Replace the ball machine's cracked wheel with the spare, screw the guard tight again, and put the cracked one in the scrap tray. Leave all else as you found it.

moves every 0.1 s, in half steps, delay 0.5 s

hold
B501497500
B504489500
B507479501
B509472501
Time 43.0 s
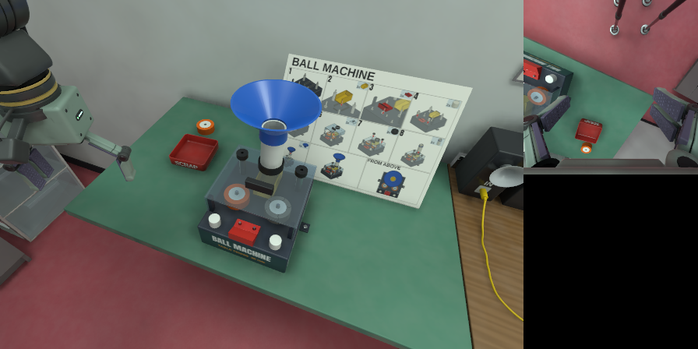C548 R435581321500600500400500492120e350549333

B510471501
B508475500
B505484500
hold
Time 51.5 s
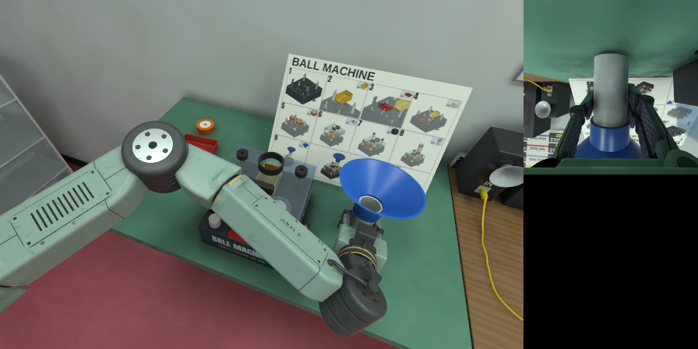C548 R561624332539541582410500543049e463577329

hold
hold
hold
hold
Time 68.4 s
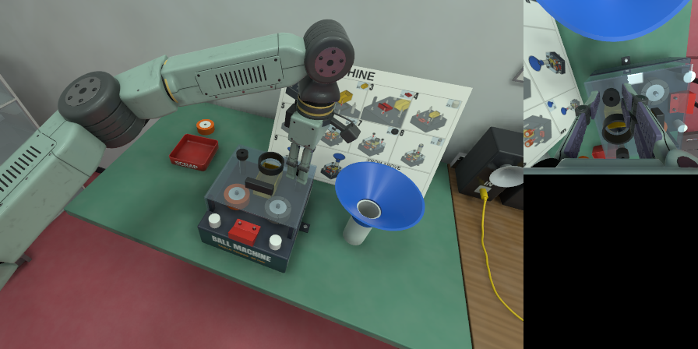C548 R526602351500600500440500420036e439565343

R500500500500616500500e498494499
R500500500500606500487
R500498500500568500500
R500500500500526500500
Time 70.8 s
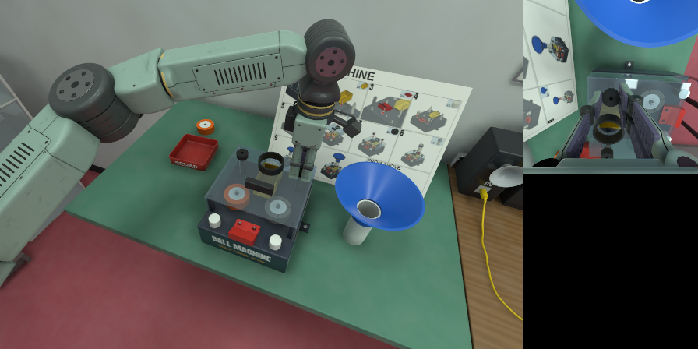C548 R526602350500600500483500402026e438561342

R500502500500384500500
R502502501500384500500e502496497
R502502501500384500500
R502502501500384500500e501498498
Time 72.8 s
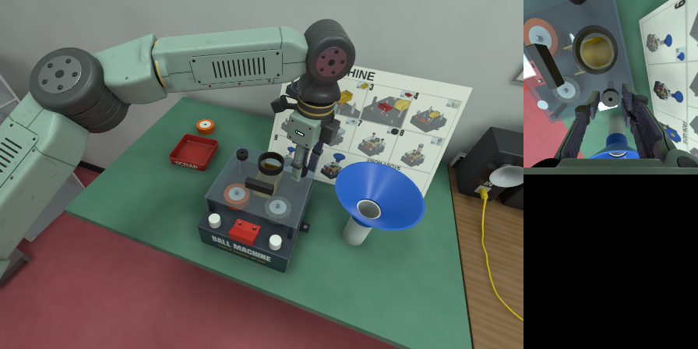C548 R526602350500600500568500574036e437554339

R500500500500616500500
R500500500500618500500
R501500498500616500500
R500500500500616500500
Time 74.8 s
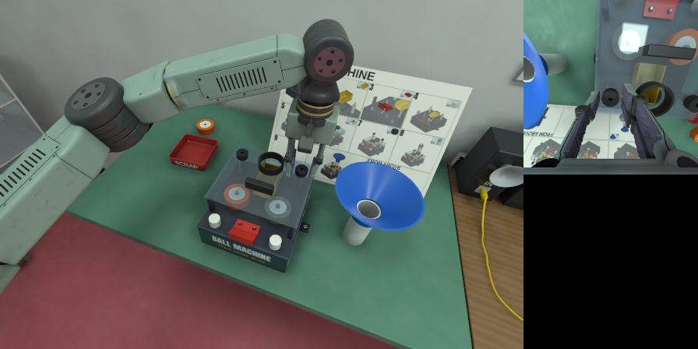C548 R526602350500600500407500536036e440567344

R500500500500498500487
hold
hold
hold
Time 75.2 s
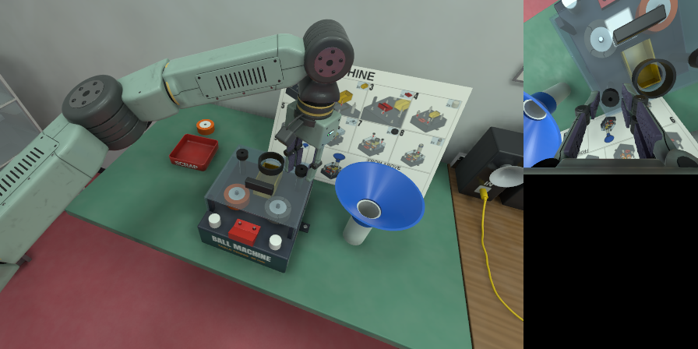C548 R526602350500600500430500571036e439566344

hold
hold
hold
hold
R499498502500492500500
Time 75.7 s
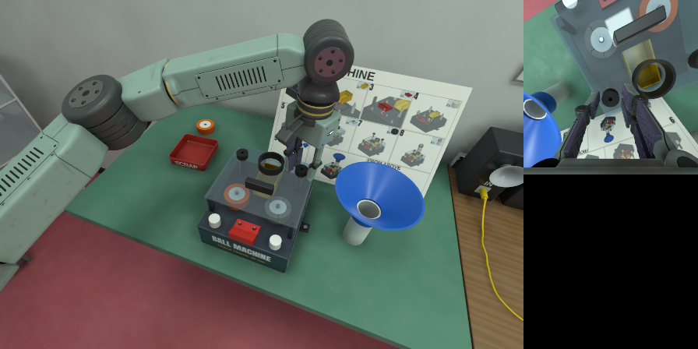C548 R526602350500600500429500571036e439566344

R499498502500452500500
R499498502500410500500
R500500500500386500500
R500500500500382500500
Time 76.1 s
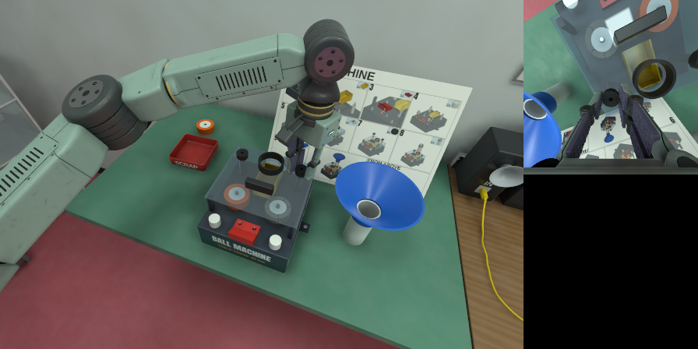C548 R526602350500600500429500571026e439566344

R499500502500384500500
R499500502500380500500
R500500500500384500500
R500500500500384500500
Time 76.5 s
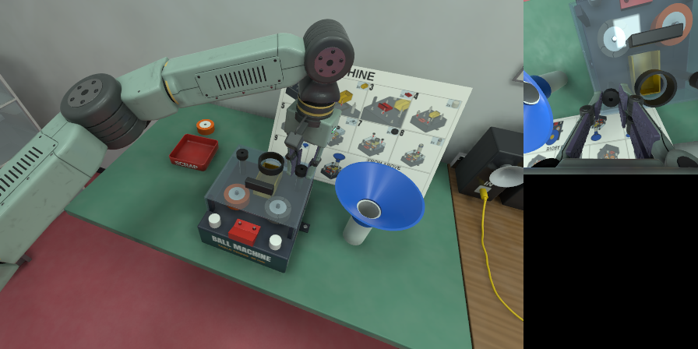C548 R526602350500600500410500544026e439565343

R500500500500384500500
R500500500500382500500
R500500500500382500500
R500500500500382500500
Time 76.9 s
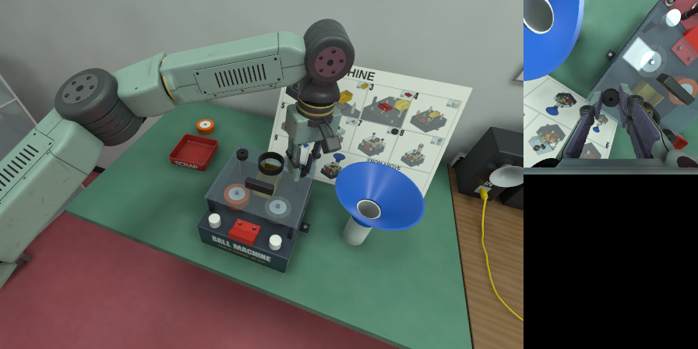C548 R526602350500600500409500459026e439563343

R502500501500382500500
R502500501500384500500
R502500501500382500500
R502500501500382500500
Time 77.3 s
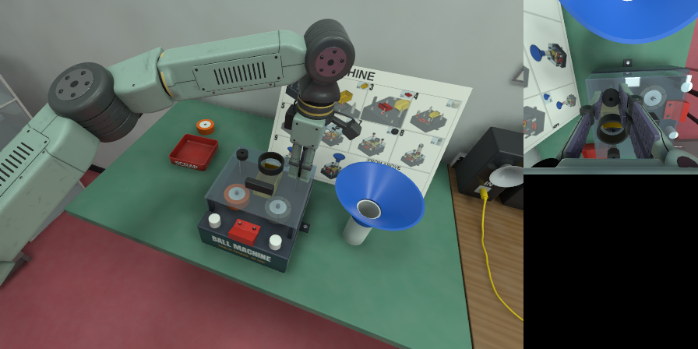C548 R526602350500600500472500404026e438560342

R502500501500382500500
R502500501501384498500e497498500
R502500501503382500500
R502500501500382500500e501498498
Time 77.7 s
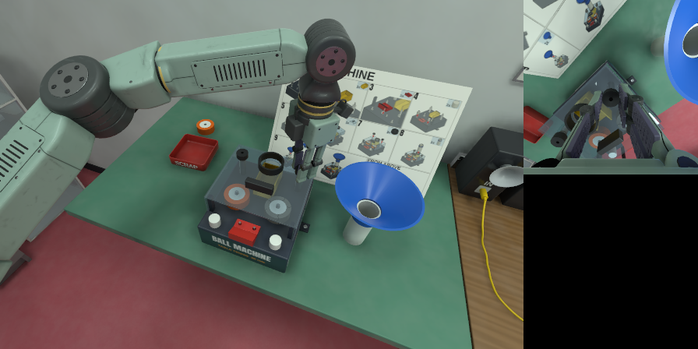C548 R526602350500600500555500416026e438557341

R500500503500384500500e500506503
R500500503500382500500
R500500503502384501500
R500500503502388501510
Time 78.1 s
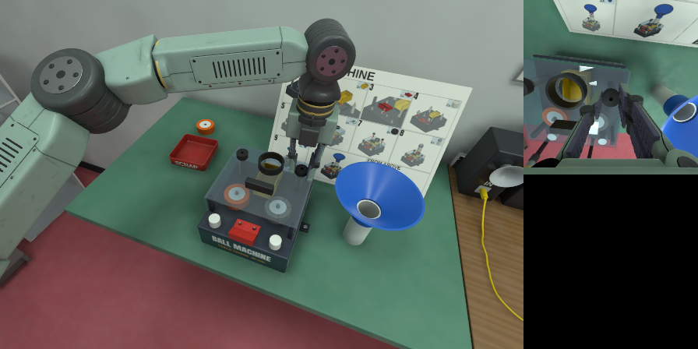C548 R526602350500600500599500488026e437555340

R500500503500432500500
R499500502500476500500
hold
R501500498500508500500
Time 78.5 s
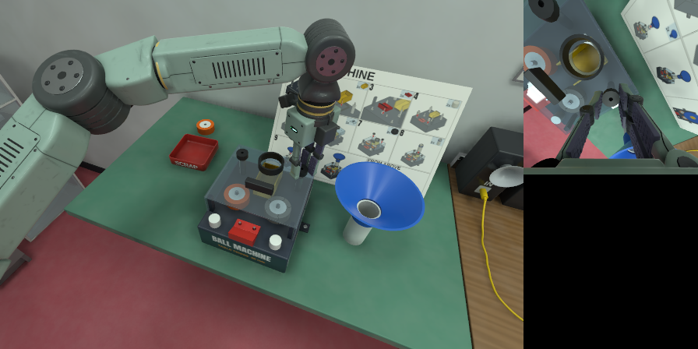C548 R526602350500600499574500567026e437555340

R500500500500550500500
R500500500500592500500
R500500500500614500500
R500502500500618500500
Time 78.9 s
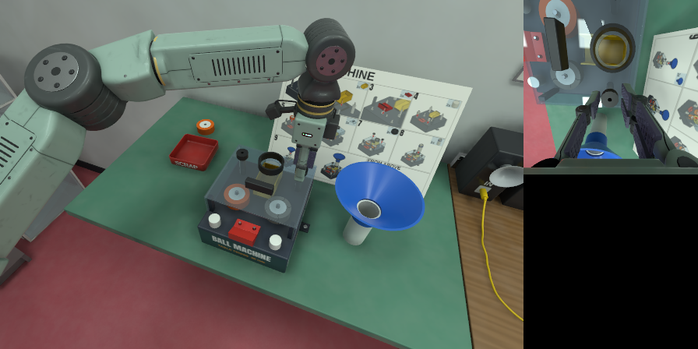C548 R526602351500600500529500596036e437553339

R500500500500620500500
R500500500500616500500
R500500500500616500500
R500502500500618500500
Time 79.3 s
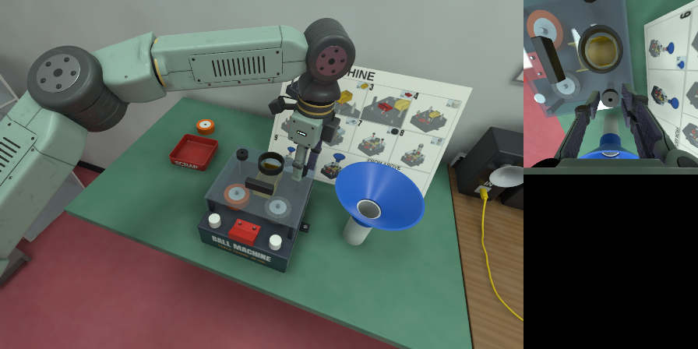C548 R526602350500600500559500580036e437554339

R500500500501618498500
R500500500501616498500
R500500500500616500500
R500500500500616500500
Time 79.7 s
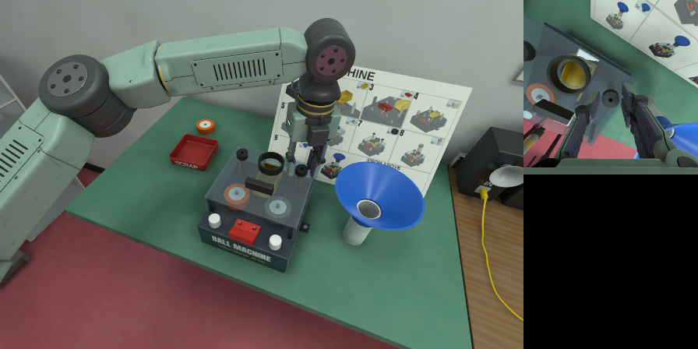C548 R526602351500600500600500507036e438558341

R501500498500618500500
R500500500502614501500
R500500500500618500500
R500500500500618500500
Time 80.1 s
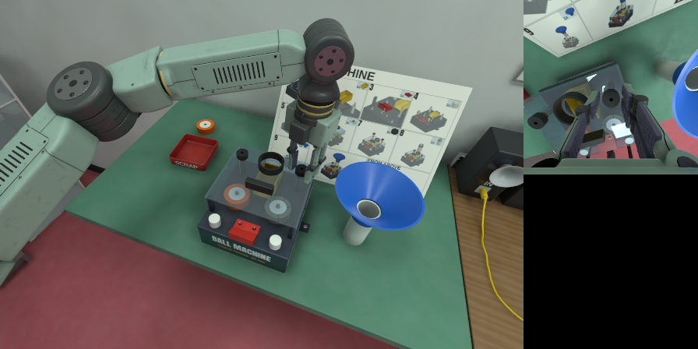C548 R526602350500600500569500428036e438561342

R500502500500616500500
R501500498500616500500
R500500500500618500500
R500500500500616500500
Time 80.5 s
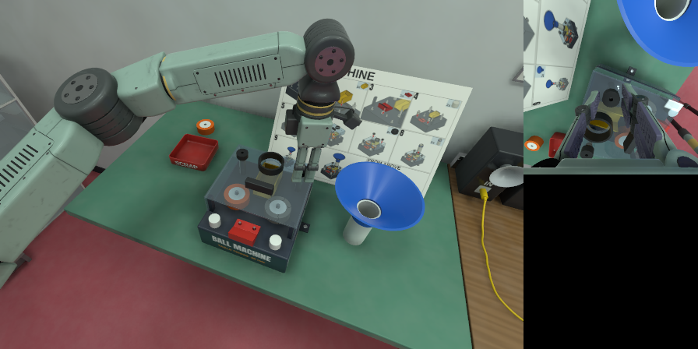C548 R526602350500600500491500400036e439563343

R500500500500616500500
R500500500500618500500
R500500500500618500500e498494499
R500500500500608500487
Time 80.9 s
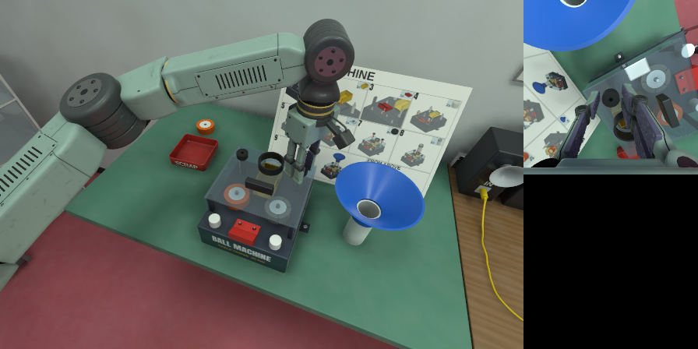C548 R526602350500600500412500453036e439566343

R500498500500568500500
R500500500500526500500
hold
R499500502502492501500
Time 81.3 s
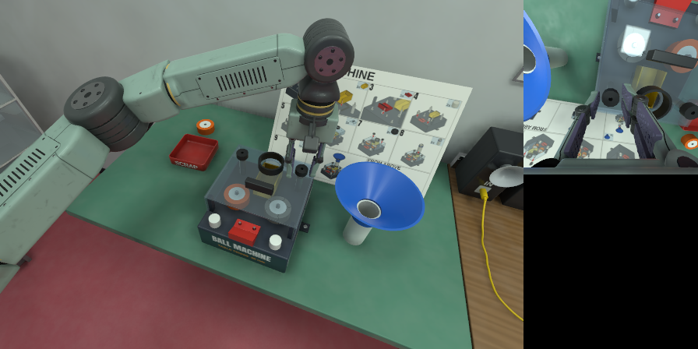C548 R526602350500600500407500536036e440567344

R499500502500452500500
R499500502500408500500
R499500502500386500500
R499500502500382500500
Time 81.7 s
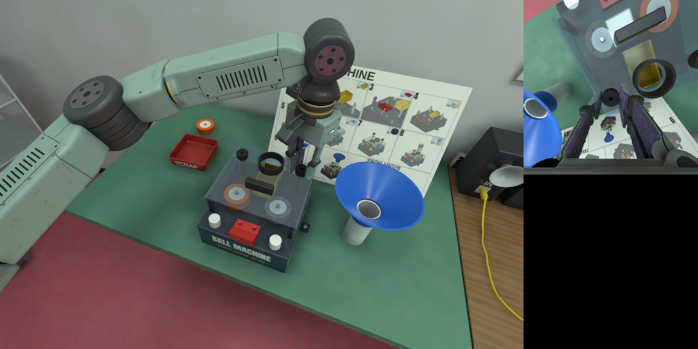C548 R526602350500600500429500571026e440567344

R499500502500382500500
R500500500499384502500
R500500500499384502500
R500500500500384500500
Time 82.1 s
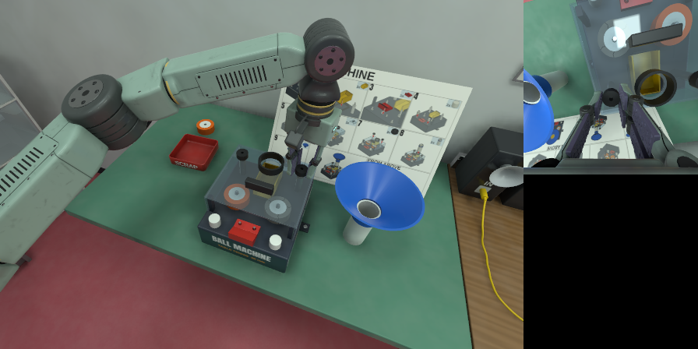C548 R526602350500600500410500544026e439566343

R500500500500382500500
R500500500500382500500
R500500500500384500500
R500500500500384500500
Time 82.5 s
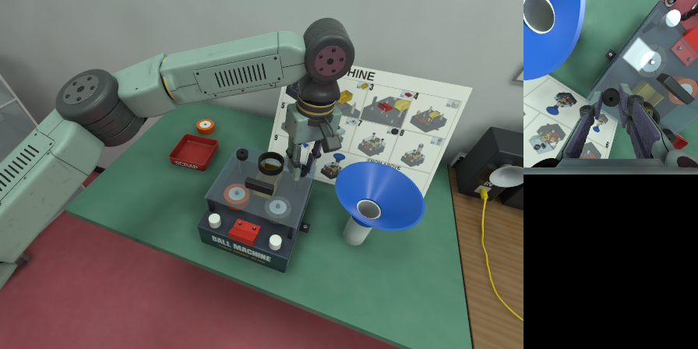C548 R526601350500600500409500458026e439563343

R500500500500382500500
R502500501500384500500
R502500501500382500500
R502500501500386500500
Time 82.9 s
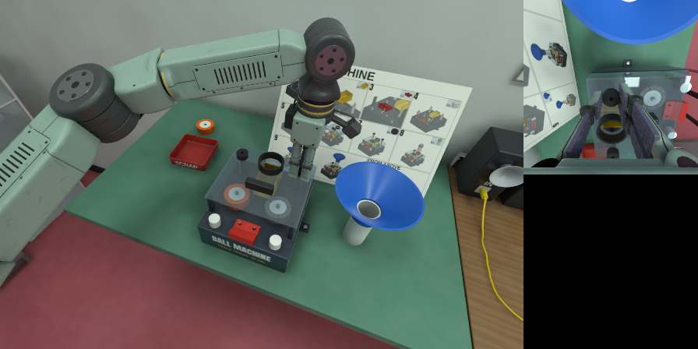C548 R526601350500600500473500404026e438561342

R502502501500384500500
R502502501502382501500e501494496
R502502501502382501500
R502502501500382500500e502502501
